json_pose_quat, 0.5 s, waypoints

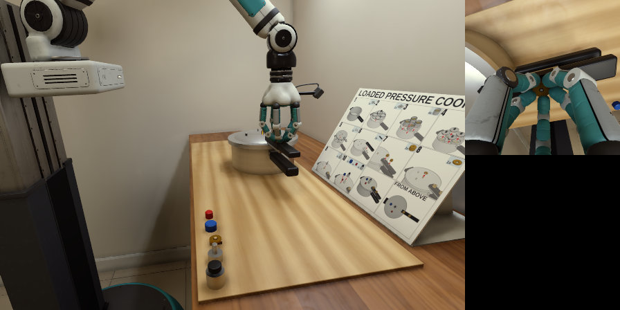R 628 -138 151, 0 0 -100, -94 -34 0, 18, tips 0 -18 146, 15 -8 145, 12 11 145, -8 15 145, -18 -2 146. Base. Camera 375 -828 328, 16 94 -30, 98 -18 -4
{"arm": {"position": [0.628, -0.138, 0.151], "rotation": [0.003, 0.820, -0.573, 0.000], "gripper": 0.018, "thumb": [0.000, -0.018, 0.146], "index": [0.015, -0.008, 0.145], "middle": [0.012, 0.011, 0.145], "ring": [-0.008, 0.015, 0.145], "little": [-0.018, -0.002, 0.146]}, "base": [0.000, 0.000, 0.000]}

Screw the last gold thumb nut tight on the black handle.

{"arm": {"position": [0.627, -0.138, 0.152], "rotation": [0.002, 0.818, -0.575, 0.000], "gripper": 0.004, "thumb": [0.000, -0.008, 0.140], "index": [0.005, 0.004, 0.137], "middle": [-0.003, 0.005, 0.137], "ring": [-0.007, 0.002, 0.139], "little": [0.000, -0.008, 0.137]}}
